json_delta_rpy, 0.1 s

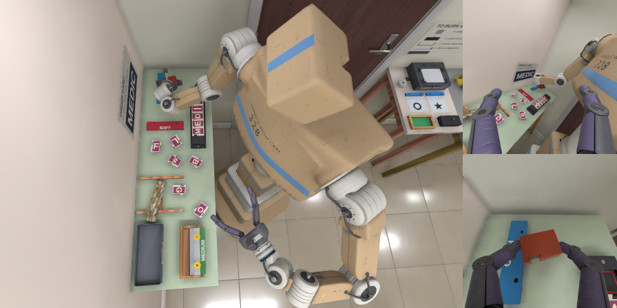R 156 -640 76, -37 -62 -69, -86 52 -1, 58, tips 0 -37 146, 0 37 146. L 278 95 438, 3 -100 -7, -91 -6 42, 126, tips 0 75 146, 0 -74 147. Base. Camera 385 158 1258, -23 -24 -95, -84 54 7

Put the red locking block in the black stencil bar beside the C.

{"right": {"grip": 0.35}, "left": {"position": {"x": 0.0, "y": 0.4, "z": 0.0}}, "base": {"forward": 7.0, "left": 17.0, "turn_left": -2.0}}
